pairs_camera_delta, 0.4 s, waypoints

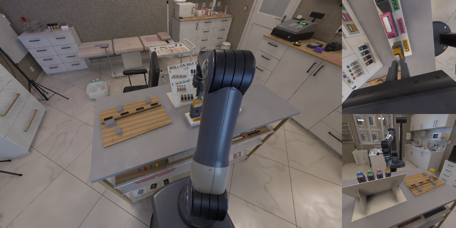R 162 -106 757, 0 67 74, 32 70 -64, 11. Base. Head -18 48. Camera 1575, 0 -67 -74

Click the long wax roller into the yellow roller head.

position x=-1 y=+7 z=+8 grip=-11 | base forward=+0 left=+0 turn_left=+0.0
